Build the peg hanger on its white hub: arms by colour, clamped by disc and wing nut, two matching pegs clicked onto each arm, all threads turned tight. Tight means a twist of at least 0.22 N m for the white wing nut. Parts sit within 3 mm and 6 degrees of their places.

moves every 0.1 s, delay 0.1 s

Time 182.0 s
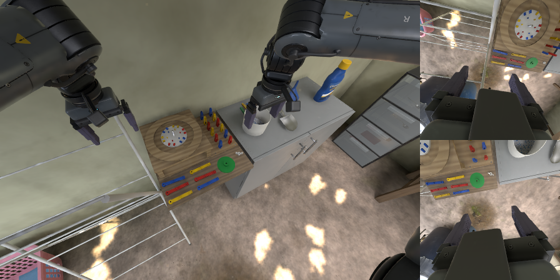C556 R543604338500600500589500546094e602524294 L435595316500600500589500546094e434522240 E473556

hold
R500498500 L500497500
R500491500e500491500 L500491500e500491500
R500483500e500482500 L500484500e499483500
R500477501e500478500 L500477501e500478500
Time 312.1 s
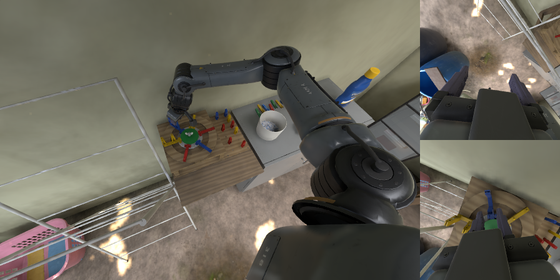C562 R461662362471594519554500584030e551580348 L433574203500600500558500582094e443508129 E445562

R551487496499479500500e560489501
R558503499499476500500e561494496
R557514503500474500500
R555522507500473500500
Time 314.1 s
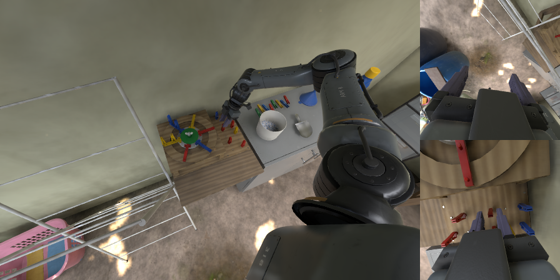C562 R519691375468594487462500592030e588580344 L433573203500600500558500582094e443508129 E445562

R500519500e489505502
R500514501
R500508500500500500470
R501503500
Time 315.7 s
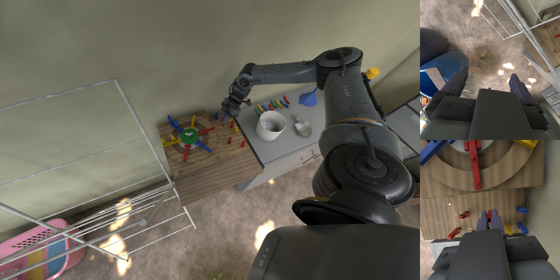C562 R518681373469594485453499588011e590578344 L433574203500600500558500582094e442508129 E445562

R472457467499477499500
R465469459500476499500
R461479455500475500500e471494509
R460488453499474500500
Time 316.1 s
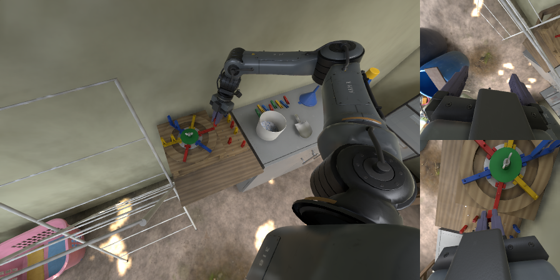C562 R505664358477594475426500567011e586574346 L433574203500600500558500582094e443508129 E445562

R460492453499474500500
R459497452500476500500
R459500452500478500500
R461504455500481500500
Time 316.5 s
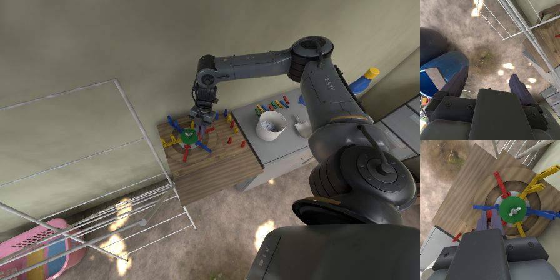C562 R488661337488594468406500535011e568574349 L433575203500600500558500582094e442508129 E445562

R464506459499484500500e453503497
R471508466499490500500e461502496
R478508475500495500500
R487508485
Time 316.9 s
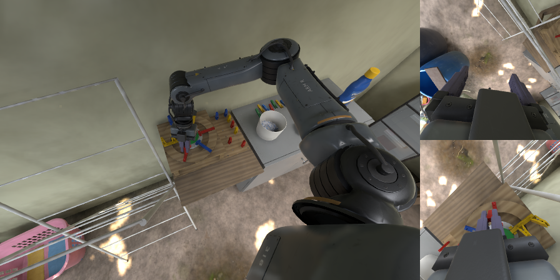C562 R473664321495594466401500515011e548575348 L433574203500600500558500582094e443508129 E445562

R494508493
R498504498
hold
hold
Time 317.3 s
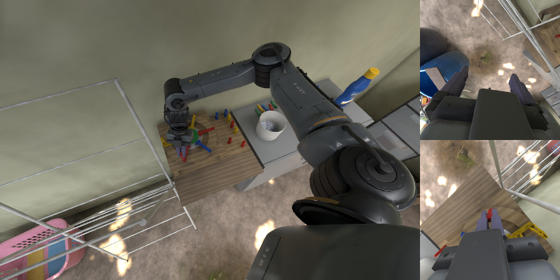C562 R471667318496594466401500514011e543577347 L433574203500600500558500582094e443508129 E445562

hold
hold
R501506500500499500500
R501512500
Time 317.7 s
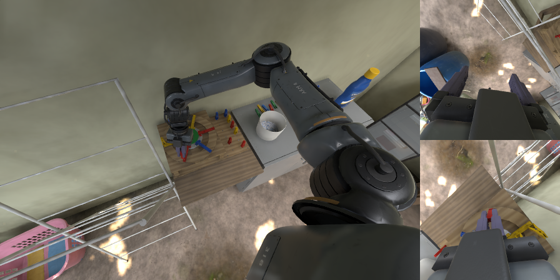C562 R471667318495594466401500514011e543577347 L433574203500600500558500582094e443508129 E445562

R501513500
R500511500
R500513500
R500515500
